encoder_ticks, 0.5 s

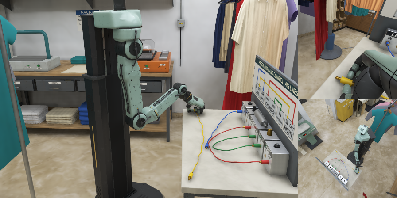R joints -77 -2 119 -3 -74 40, 167 500 -2, -28 28 -92, 71 71 0, 6, tips 22 38 128, 24 74 131, 8 52 90, -14 48 80. Torso joints 575. Base. Camera 1097 -962 707, -64 69 -34, 74 67 -2
1171,2026,3398,2014,1205,2501,6,22,38,128,24,74,131,8,52,90,-14,48,80,575,0,0,2048

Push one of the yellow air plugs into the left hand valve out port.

1171,2025,3396,2013,1207,2501,0,23,42,126,26,65,128,8,52,87,-14,48,77,575,0,0,2048
